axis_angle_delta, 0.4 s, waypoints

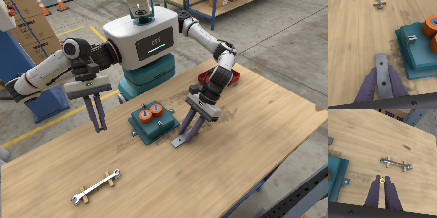R 357 -398 1019, 47 -24 -85, -5 -97 25, 12. L 508 -152 897, -4 -59 -81, -100 7 0, 31. Camera 805 -408 1488, -58 35 -74, 60 79 -10

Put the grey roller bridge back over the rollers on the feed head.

right position: 0.0 0.0 0.0; rotation: -0.27 0.77 0.58 0.2; gripper: 0.0
left position: 0.0 0.0 2.5; rotation: -0.31 0.13 0.94 0.6; gripper: 0.0
